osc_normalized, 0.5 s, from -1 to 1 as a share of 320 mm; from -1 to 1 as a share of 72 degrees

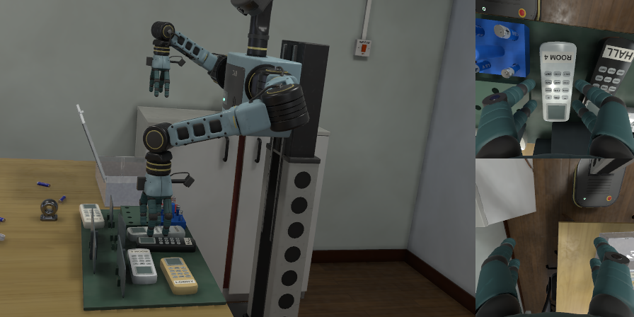R 272 -419 272, 0 0 -100, 0 100 0, 112, tips 19 -66 131, 19 66 131, -19 66 131, -19 -66 131. L 394 359 38, 0 0 -100, -8 100 0, 57, tips 19 37 131, 19 -36 131, -19 -37 131, -19 37 131. Base. Camera 627 1632 525, -31 -92 -23, -95 29 10

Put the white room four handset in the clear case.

[0.000, 0.000, 0.000, 0.000, 0.000, 0.000, -1.00, 0.000, 0.000, 0.000, 0.000, 0.000, 0.000, 0.000, 0.000, 0.000, 0.000, 0.000, 0.000, -0.001, 0.000, -0.014, 0.000, 0.000, 0.000, -0.03, 0.000, 0.000, 0.000, 0.000, 0.000, 0.000, 0.000, 0.000, 0.000, 0.000, 0.000, 0.000, 0.000, 0.000, 0.000]
